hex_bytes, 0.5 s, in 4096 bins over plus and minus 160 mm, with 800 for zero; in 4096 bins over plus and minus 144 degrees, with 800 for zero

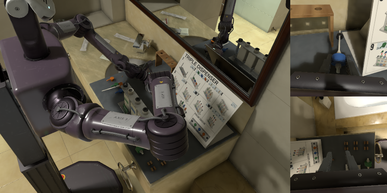R 132 851 587, 30 95 -5, -83 23 -51, 35. L 106 1031 1074, 80 57 18, 22 0 -97, 35. Base. Camera 1080, 1 73 68, 100 -1 0

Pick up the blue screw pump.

7FD8027FC800800800AD86EA7845F276C81C869FFB800800800
